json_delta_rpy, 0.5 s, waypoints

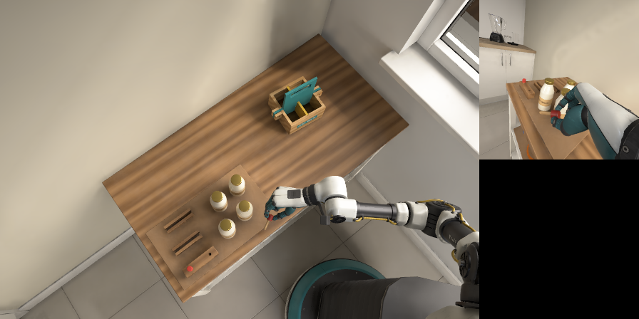R 466 -268 930, 34 45 -83, 93 -5 36, 4, tips 15 33 124, 16 60 125, 6 44 68, -10 40 61, -20 38 57. Base. Camera 496 -39 2170, 9 -30 -95, -97 -22 -2

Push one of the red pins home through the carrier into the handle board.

{"arm": {"position": {"x": -26.1, "y": -80.8, "z": -15.3}, "rotation": {"roll": 24.1, "pitch": 17.3, "yaw": -19.7}, "grip": 0.00, "thumb": {"thumb_x": 1.7, "thumb_y": 16.3, "thumb_z": -5.4}, "index": {"index_x": 2.8, "index_y": -15.3, "index_z": -5.4}, "middle": {"middle_x": -0.1, "middle_y": -0.2, "middle_z": 0.7}, "ring": {"ring_x": -0.2, "ring_y": 0.1, "ring_z": -0.1}, "little": {"little_x": 0.9, "little_y": 0.5, "little_z": -0.1}}, "base": {"forward": -0.5, "left": -0.1, "turn_left": 0.0}}
